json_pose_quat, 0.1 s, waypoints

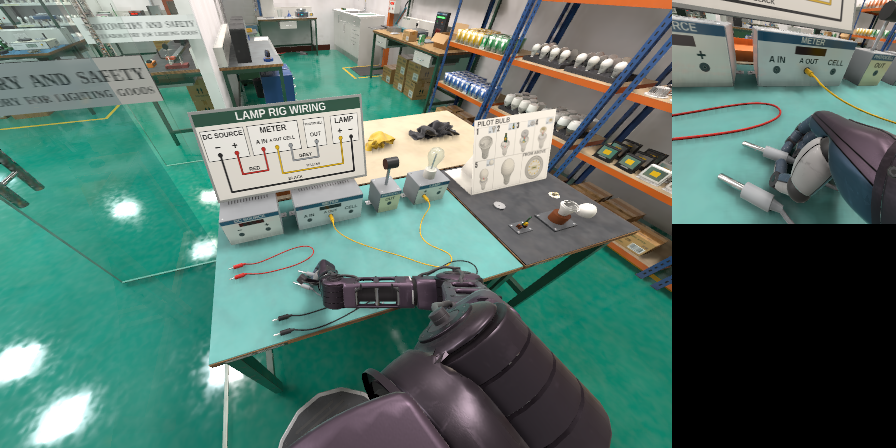R 457 -196 801, 43 33 -84, 61 -79 0, 2, tips 15 28 89, 16 48 90, 6 36 60, -8 34 54, -18 33 49. Base. Camera 116 -48 1440, 56 -39 -74, -57 -82 0
{"arm": {"position": [0.457, -0.196, 0.801], "rotation": [0.090, -0.908, -0.309, -0.268], "gripper": 0.002, "thumb": [0.015, 0.028, 0.089], "index": [0.016, 0.048, 0.090], "middle": [0.006, 0.036, 0.060], "ring": [-0.008, 0.034, 0.054], "little": [-0.018, 0.033, 0.049]}, "base": [0.000, 0.000, 0.000]}

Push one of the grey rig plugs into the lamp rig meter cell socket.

{"arm": {"position": [0.457, -0.196, 0.835], "rotation": [0.092, -0.907, -0.308, -0.273], "gripper": 0.000, "thumb": [0.018, 0.049, 0.076], "index": [0.020, 0.029, 0.077], "middle": [0.006, 0.036, 0.057], "ring": [-0.009, 0.034, 0.052], "little": [-0.017, 0.033, 0.047]}}
